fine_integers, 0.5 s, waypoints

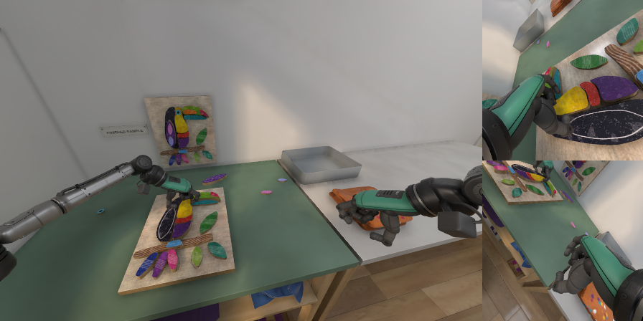R 435 -270 949, 0 0 -100, 77 64 0, 23, tips 17 21 107, 16 73 107, 6 43 74, -10 41 66, -21 39 59. L 617 240 836, -1 0 -100, -39 92 1, 31, tips 15 -15 108, 16 -79 108, 6 -43 71, -10 -41 62, -22 -40 56. Base. Camera 168 3 1287, 87 4 -48, 4 -100 -1
43525,-27004,94881,-13253,-28438,-7,2284,1661,2058,10691,1647,7335,10748,635,4350,7435,-971,4071,6566,-2148,3879,5941,61687,24044,83588,6228,-30737,-78,3116,1536,-1488,10788,1611,-7875,10780,635,-4333,7085,-1004,-4059,6179,-2210,-3995,5551,0,0,0

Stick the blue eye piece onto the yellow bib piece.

43507,-27006,94890,-13255,-28441,-8,2310,1657,2012,10687,1623,7318,10739,637,4343,7380,-974,4071,6523,-2148,3882,5928,60440,26794,83477,6245,-30726,-80,3157,1530,-1481,10793,1612,-7890,10784,635,-4333,7385,-1002,-4001,6533,-2148,-3983,5882,0,-2,0
